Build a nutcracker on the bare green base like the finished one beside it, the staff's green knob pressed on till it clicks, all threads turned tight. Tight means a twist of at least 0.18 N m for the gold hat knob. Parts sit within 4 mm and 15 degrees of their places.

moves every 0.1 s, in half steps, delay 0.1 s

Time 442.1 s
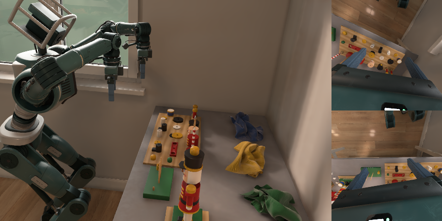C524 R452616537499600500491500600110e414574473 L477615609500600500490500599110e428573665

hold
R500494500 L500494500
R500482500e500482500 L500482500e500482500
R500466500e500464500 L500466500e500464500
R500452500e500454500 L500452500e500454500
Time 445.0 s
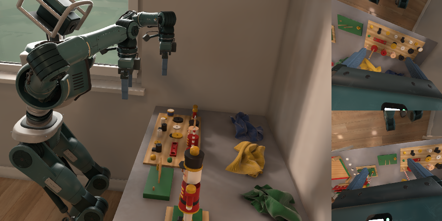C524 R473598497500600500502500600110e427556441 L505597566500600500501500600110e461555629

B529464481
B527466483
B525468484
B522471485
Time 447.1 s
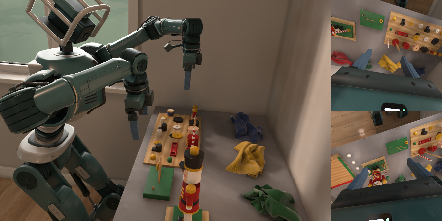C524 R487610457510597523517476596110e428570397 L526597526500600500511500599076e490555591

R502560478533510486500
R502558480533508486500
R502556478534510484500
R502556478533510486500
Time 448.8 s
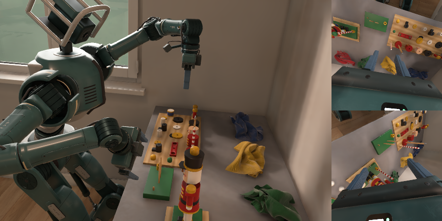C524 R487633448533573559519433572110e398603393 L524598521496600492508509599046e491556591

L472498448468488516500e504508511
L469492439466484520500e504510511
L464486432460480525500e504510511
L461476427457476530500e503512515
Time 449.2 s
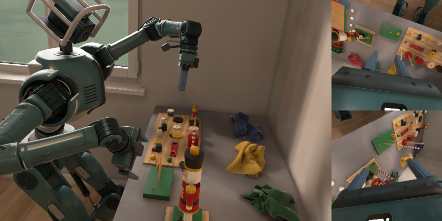C524 R487633448533573559519433572110e398603393 L519598511488595471498528596046e491557593

L461464427454472536500e505514517
L463452428453468542500e504514519
L467440430454466548500e504514519
L474430434452462556500e504516519
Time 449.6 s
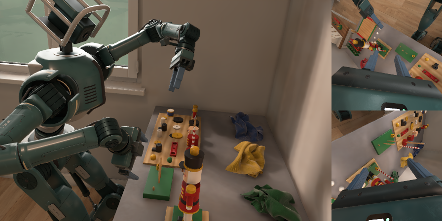C524 R487633448533573559519433572110e398603393 L510589494474572435464555575046e492560597

L485420440453458562500e504518521
L501414451456456571500e501518525
L517412465456454577500e504520523
L535418476459452584500e501518525
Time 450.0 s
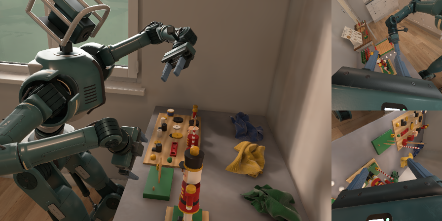C524 R487633448533573559519433572110e398603393 L507574483473538411425550544046e493562600

L553426490462450588500
L569444503466450591500
L582460516469450594500
L588480528471450594500
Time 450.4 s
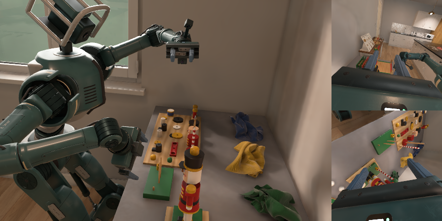C524 R487633448533573559519433572110e398603393 L520558481502497400401489498046e493568606

L588504538475450595500
L586532548479450596500e497516524
L577558556483450595500e498518522
L563584561489450596500e498520522
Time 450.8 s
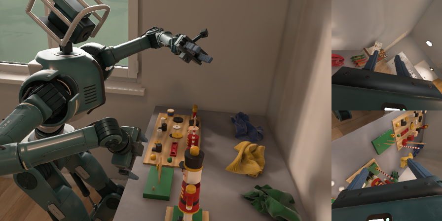C524 R487633448533573559519433572110e398603393 L538561489542496409438426474046e492571611

L544600566494452595500e496516522
L521612569499454589500e496516520
L500618571503454586500e496516520
L479620573508456583500e497516518
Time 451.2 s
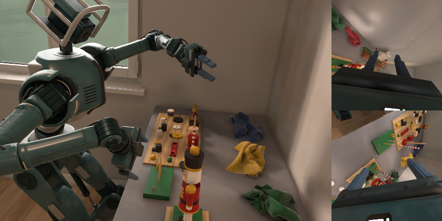C524 R487633448533573559519433572110e398603393 L546582504563530428509406469046e492575616

L461618574513458578500e497516518
L444610577516460573500e495512515
L432600576519464567500e495512513
L424586575523468562500e496510511
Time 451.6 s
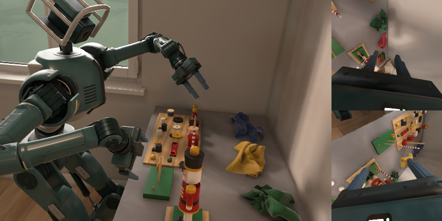C524 R487633448533573559519433572110e398603393 L538604518556565449561426472046e491578619

L421572572526472556500e496508511
L421558570527476550500e496508509
L424546567526480544500e496508507
L429534561525482538500e496506509
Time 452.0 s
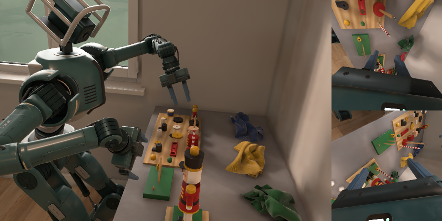C524 R487633448533573559519433572110e398603393 L521620533532591472590462479046e490580622

L436524557524486531500e496504507
L444516548521490527500e497504506
L453512540518492522500e496502507
L463508532515494517500e499506504
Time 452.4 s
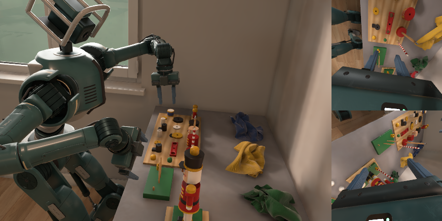C524 R487633448533573559519433572110e398603393 L507626545511599491598488485046e489581624

L473504525512496513500
L482502517508496510500
L492500509
hold
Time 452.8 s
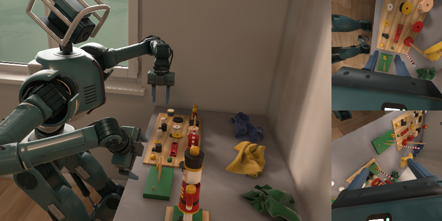C524 R487633448533573559519433572110e398603393 L500627551501600499599499489046e488582625

hold
L500522500
L500548500
L502574500
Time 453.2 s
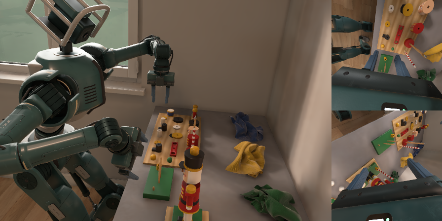C524 R487633448533573559519433572110e398603393 L500628551500600500599500489046e488583625

L502588500
L501592504500502500500
L505588507
L505588507e499534506
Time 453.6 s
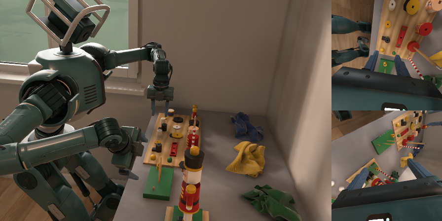C524 R487633448533573559519433572110e398603393 L500648552500600500599500488046e489594626

L503592507
R500500500502500500500 L501594504
L502590502
L502574500
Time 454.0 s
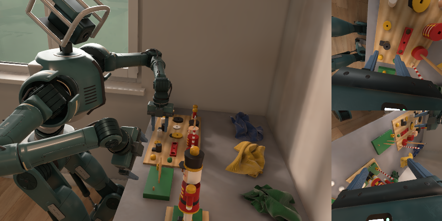C524 R487633448533573560519433572110e398604393 L501665553500600500599500488046e488600626

L500552500
L500528500
hold
hold
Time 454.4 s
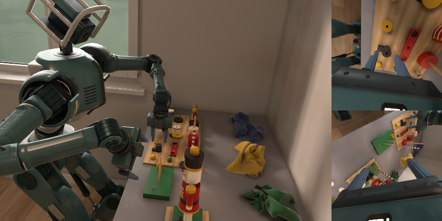C524 R487633448533573560519433572110e398604393 L501677553500600500599500488046e488606625

hold
hold
L498516500
L498532500
L500538500
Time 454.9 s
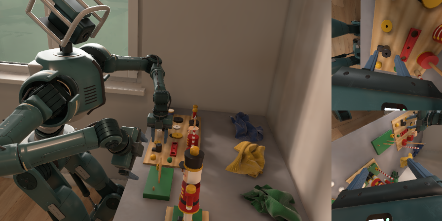C524 R487633448533573560519433572110e398604393 L501678553500600500599500488046e488607625

L500532500
L500518500
hold
hold
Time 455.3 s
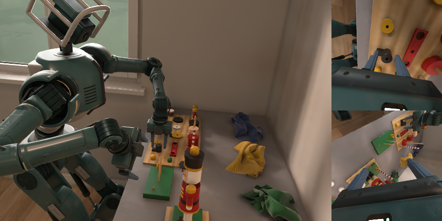C524 R487633448533573560519433572110e398604393 L501685553500600500599500488046e488610624

L500500500500500500473
hold
hold
hold
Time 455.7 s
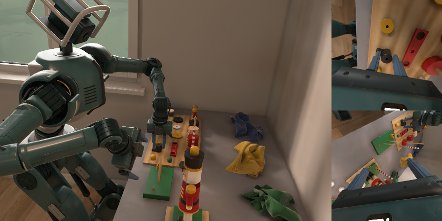C524 R487633448533573560519433572110e398604393 L501685553500600500599500488027e488610624

hold
hold
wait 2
L499476496
L500450490e507472497
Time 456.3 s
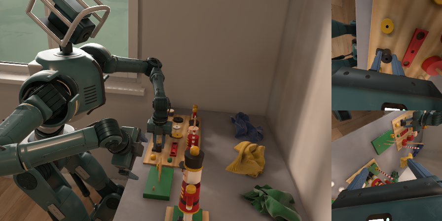C524 R487633448533573560519433572110e398604393 L501685553500600500599500488027e488610624

L501430472e518462479
L499424451500502500500
L499428433
L501436421500502500500
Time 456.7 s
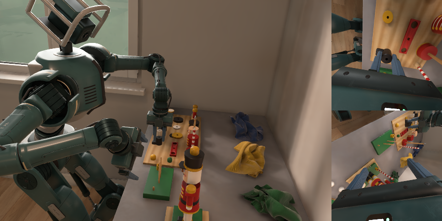C524 R487633448533573560519433572110e398603393 L501668543500600500599500487027e493602617

L503448413
L502454409500502500500
L502460407
L500466404500502500500
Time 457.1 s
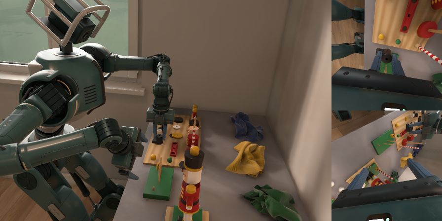C524 R487633448533573560519433572110e398603393 L502659527500600500599500486027e499599604

L501472402e513486403
L501478400e507484403
L503488401498502500500e500490406
L502498405
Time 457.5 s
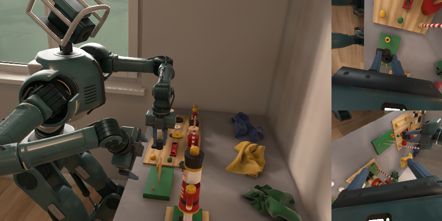C524 R487633448533573560519433572110e398603393 L502653503500600501599500485027e502596578

L501506423
L501512445
L501510472
hold
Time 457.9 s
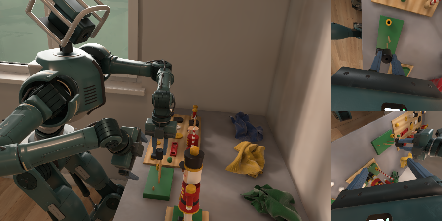C524 R487633448533573560519433572110e398604393 L502655491500600500599500485027e500597567

hold
hold
hold
L502506500
L504514499502502500500
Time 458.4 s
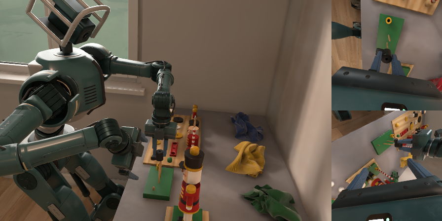C524 R487633448533573560519433572110e398604393 L502655491500600500599500485027e500597566

L504518499
L500520500
L500522500
L500526500
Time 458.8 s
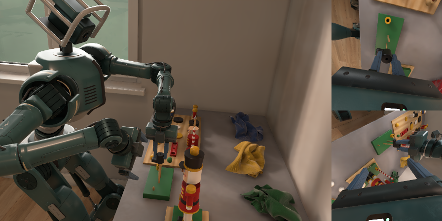C524 R487633448533573560519433572110e398604393 L503658490500600501599500484027e500599565

L500544500
L500562500
L500576500e494534497
L500578500e493534495
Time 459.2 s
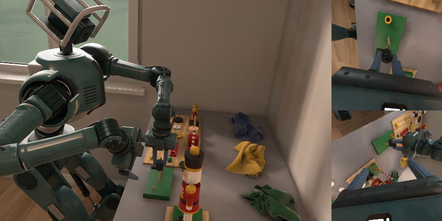C524 R487633448533573560519433572110e398603393 L503669491500600501599500484027e499606564

L500566500
L500546500
L500524500
hold
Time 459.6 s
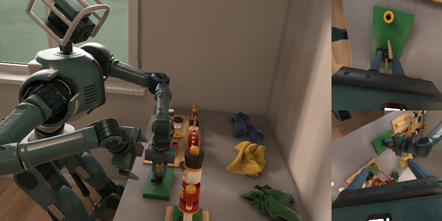C524 R487633448533573560519433572110e398603393 L503682491500600501599500484027e498611563

hold
hold
L500500500
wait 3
L500500500500500500512
hold
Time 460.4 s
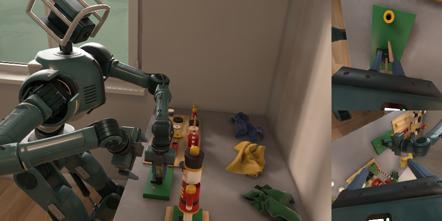C524 R487633448533573560519433572110e398603393 L503682491500600501599500484027e498611564

hold
hold
hold
hold
L503494525
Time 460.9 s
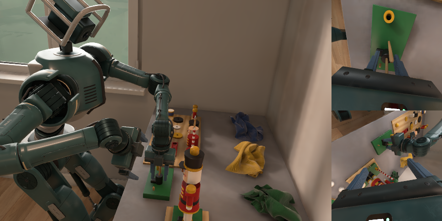C524 R487633448533573560519433572110e398603393 L503682491500600501599500484039e498611564

L508488554500498500500
L510484584
L507482599
L503482607500498500500e507476607
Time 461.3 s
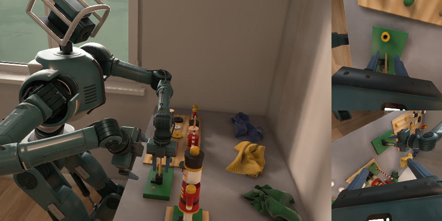C524 R487633448533573560519433571110e398603393 L504679504500600501599500485039e500610574

L501484608500498500510
L499488608
L495492609
L491494608502498502500
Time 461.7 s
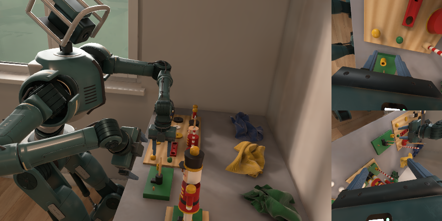C524 R487633448533573560519433571110e398603393 L504676527501600500599499486049e500606597

L489496608
L489500610e456486599
L489504610500498500500e446486597
L489512606e441488590
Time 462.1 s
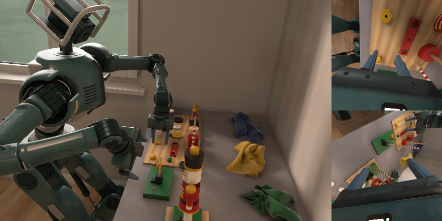C524 R487633448533573560519433571110e398603393 L501676553500600500599500487049e489603625

L489522600
L493528578
L495530554
L497522526
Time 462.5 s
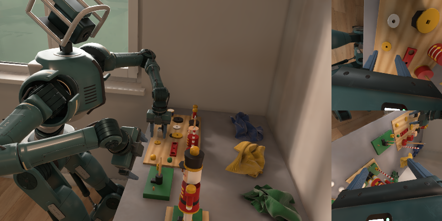C524 R487633448533573560519433572110e398603393 L499680569500600500599500487049e480602637

L498510508502498500500
hold
hold
L502498500
